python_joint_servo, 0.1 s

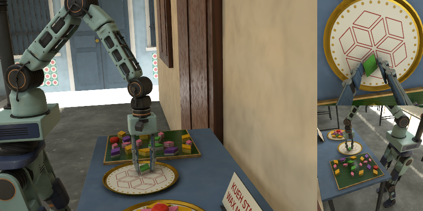R joints 15 41 -8 108 10 31 51, 464 -175 38, -1 0 -100, -99 -16 1, 42. Torso joints 428. Base. Camera 489 -1303 524, 3 97 -24, 100 -5 -5
arm.servo_j([0.262, 0.724, -0.146, 1.889, 0.171, 0.549, 0.893])
arm.gripper.move(0.042)
torso.move(0.428)
base.move(0.000, 0.000, 0.000)

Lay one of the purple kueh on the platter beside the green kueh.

arm.servo_j([0.266, 0.673, -0.139, 1.895, 0.143, 0.590, 0.917])
arm.gripper.move(0.050)
